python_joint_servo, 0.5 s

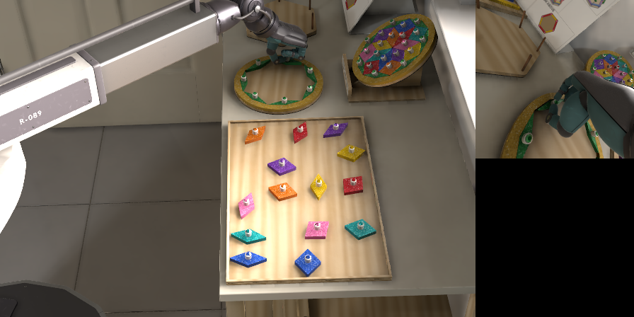R joints -51 89 265 -12 -53 21, 601 656 16, 0 0 -100, 83 57 0, 0, tips 18 36 104, 19 59 104, 7 33 78, -8 29 70, -17 31 62. Torso joints 511. Camera 874 -870 1154, -19 70 -68, 97 22 -4
arm.servo_j([-0.891, 1.552, 0.265, -0.215, -0.934, 0.364])
arm.gripper.move(0.000)
arm.move_thumb(0.018, 0.036, 0.104)
arm.move_index(0.019, 0.059, 0.104)
arm.move_middle(0.007, 0.033, 0.078)
arm.move_ring(-0.008, 0.029, 0.070)
arm.move_little(-0.017, 0.031, 0.062)
torso.move(0.511)

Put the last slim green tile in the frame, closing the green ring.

arm.servo_j([-0.892, 1.548, 0.266, -0.217, -0.931, 0.367])
arm.gripper.move(0.001)
arm.move_thumb(0.018, 0.036, 0.103)
arm.move_index(0.019, 0.058, 0.103)
arm.move_ring(-0.008, 0.029, 0.069)
arm.move_little(-0.017, 0.031, 0.063)
